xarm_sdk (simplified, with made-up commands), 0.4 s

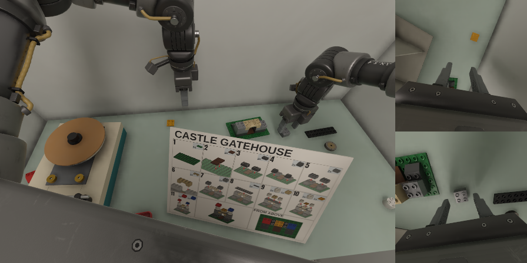R 614 -234 45, 0 0 -100, 52 -85 0, 56. L 539 160 195, 0 0 -100, 94 33 0, 42. Base. Camera 120 17 627, 56 13 -82, 23 -97 0
right.set_servo_cartesian([613.9, -234.4, 45.2, 179.9, 0.3, 31.3])
right.set_gripper_position(431)
left.set_servo_cartesian([538.9, 160.0, 194.9, -179.8, -0.1, 109.2])
left.set_gripper_position(327)
base.move(0.0, 0.0, 0.0)

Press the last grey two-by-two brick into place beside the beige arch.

right.set_servo_cartesian([613.3, -235.2, 29.9, 179.9, 0.3, 31.3])
left.set_servo_cartesian([539.0, 159.5, 194.8, -179.8, -0.1, 109.2])
